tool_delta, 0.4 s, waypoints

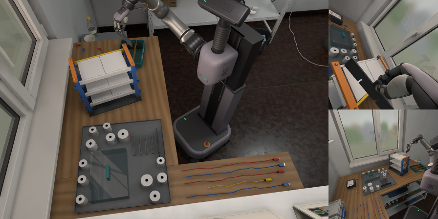R -219 763 973, -10 99 -10, -75 -14 -64, 0, tips 12 35 104, 19 44 105, 5 44 105, -9 36 47. Base. Camera 1207, 0 84 54, 100 0 0

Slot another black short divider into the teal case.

R372405539500504471500t506534478i496481490m498481487r500500500 B500500500
